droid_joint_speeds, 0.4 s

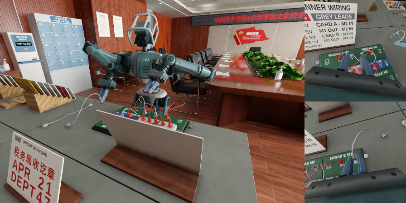R joints 118 17 -118 106 -110 64 96, 527 -31 186, 62 1 -79, 0 -100 -1, 15. L joints 69 76 -50 124 -101 67 25, 480 271 268, 66 -29 -70, -40 -92 0, 30. Torso joints 357. Base. Camera 1129 633 512, -82 -42 -38, -46 89 -1

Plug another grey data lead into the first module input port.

[-0.33, -0.25, -0.21, -0.12, -0.63, -0.03, 0.48, 1.00, -0.01, 0.01, 0.00, 0.00, 0.00, -0.01, 0.00, 0.73, 0.002, 0.000, 0.000, 0.000]
